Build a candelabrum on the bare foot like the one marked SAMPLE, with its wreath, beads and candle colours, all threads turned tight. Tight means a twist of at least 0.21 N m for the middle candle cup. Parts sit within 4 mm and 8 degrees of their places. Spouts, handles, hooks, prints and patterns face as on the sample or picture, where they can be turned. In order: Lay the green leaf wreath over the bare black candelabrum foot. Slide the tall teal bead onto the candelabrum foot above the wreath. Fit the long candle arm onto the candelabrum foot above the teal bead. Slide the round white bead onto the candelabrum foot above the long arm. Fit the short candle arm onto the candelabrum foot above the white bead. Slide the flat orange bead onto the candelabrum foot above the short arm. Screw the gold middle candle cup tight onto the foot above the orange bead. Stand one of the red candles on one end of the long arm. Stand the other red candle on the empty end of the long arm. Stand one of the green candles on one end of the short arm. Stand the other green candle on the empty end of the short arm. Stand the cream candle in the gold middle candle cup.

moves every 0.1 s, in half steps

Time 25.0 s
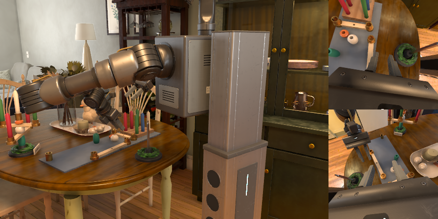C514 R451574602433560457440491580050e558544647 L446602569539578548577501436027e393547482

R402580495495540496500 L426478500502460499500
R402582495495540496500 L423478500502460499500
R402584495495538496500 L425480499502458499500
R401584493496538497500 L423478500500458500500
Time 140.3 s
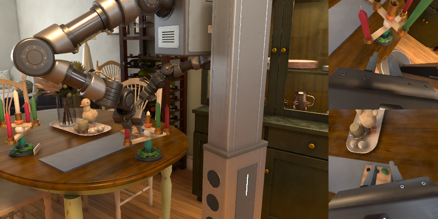C514 R456597659436574520530500595035e559524632 L471590517515576563597500477030e412512441

hold
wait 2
R501514497
R501530497502502499500
R503546496
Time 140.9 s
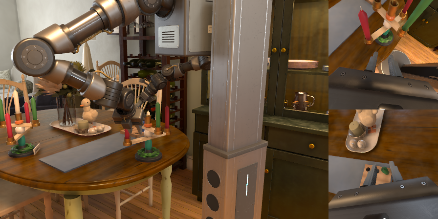C514 R457599659436574521531500595035e558525631 L471590517515576563597500477030e412512441

R501550497
R502546499
R499536498
R500520500
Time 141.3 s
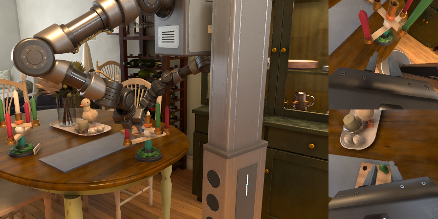C514 R457608659437574521531499595035e555528627 L471590517515577563597500477030e412512441

R500508500
hold
hold
hold
R501500502500500500474
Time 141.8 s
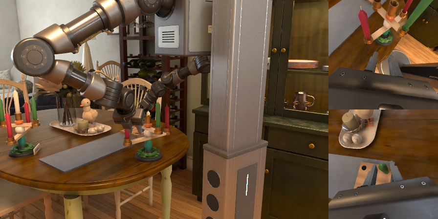C514 R456609659437574521531499595035e554528626 L471590517515577563597500477030e412512441

hold
hold
hold
R500486500
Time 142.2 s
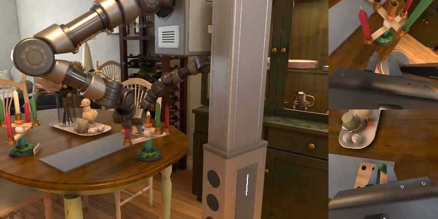C514 R457609659437574521531499595018e554528626 L471590517515576563597500477030e412512441

R500464500
R498436492
R495414473
R488412447498496501500
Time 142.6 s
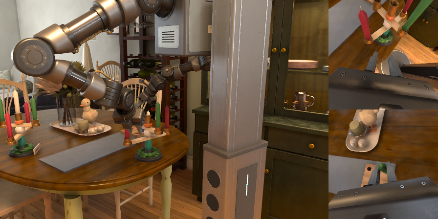C514 R456596656437574521531499595018e559525631 L471590517515577563597500477030e412512441

R479428416498494501500
R476450393499494498500
R478460381499494498500
R486462379500492500500
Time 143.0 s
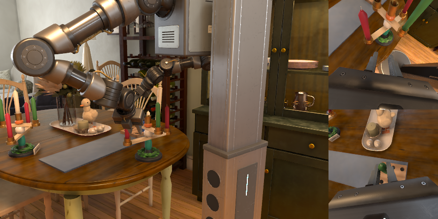C514 R452586636436575518527500596018e560525632 L471590517515576563597500477030e412512441

R495462378500492500500
R502462379500492500500
R509462380498492501500
R515462382498492501500e491524475
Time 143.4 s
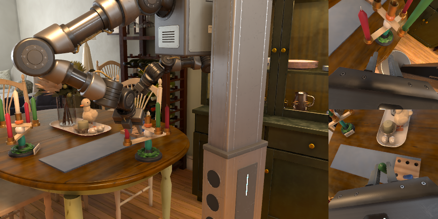C514 R452579612435574515522500598018e559528629 L471590517515577563597500477030e412512441

R520462383500492500500
R529462383500494500500
R537462386500494500500
R545464388499494498500
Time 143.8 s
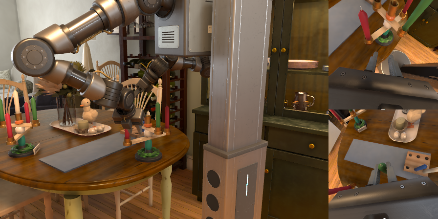C514 R458571590434574512518500598018e557533623 L471590517515576563597500477030e412512441

R550464393499492498500
R546472406500494500500
R535488430500496500500e468516456
R522502457e477500483
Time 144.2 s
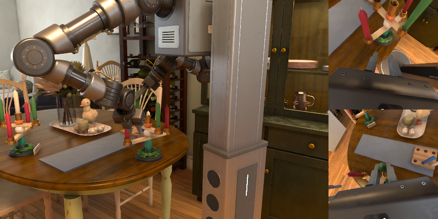C514 R466566573433574510514500599018e551539613 L471590517515576563597500477030e412512441

R511510483e491496500
R504510495e502500504
Re505500504
R501502502500498500500
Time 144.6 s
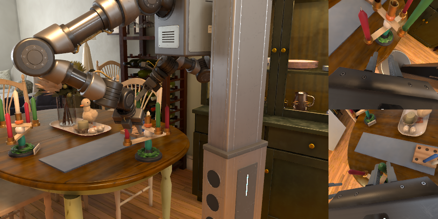C514 R467568572434574509514500599018e550538613 L471590517515577563597500477030e412512441

R500500500
hold
hold
hold
R501510497
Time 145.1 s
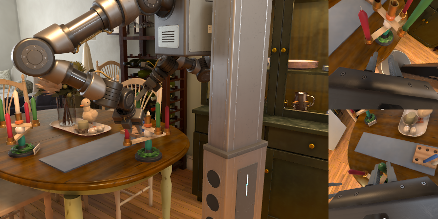C514 R467568572434574509513500599018e551538614 L471590517515577563597500477030e412512441

R501522497e520500512
R500530500
R501532502
R502534499
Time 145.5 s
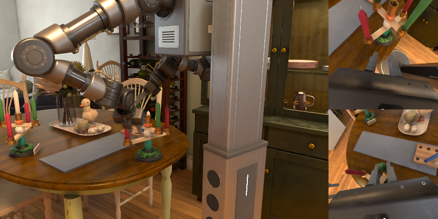C514 R467572572433574510514500599018e554536618 L471590517515576563597500477030e412512441

R500536500
R500528500
hold
R500514500
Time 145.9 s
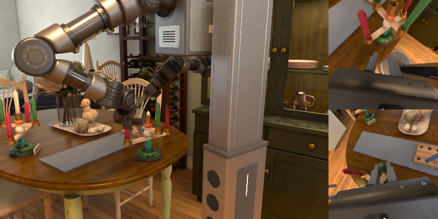C514 R467574572432573510514500599018e555533622 L472590517514576563597500477030e412512441

R500506500
R501504502
hold
R503502501
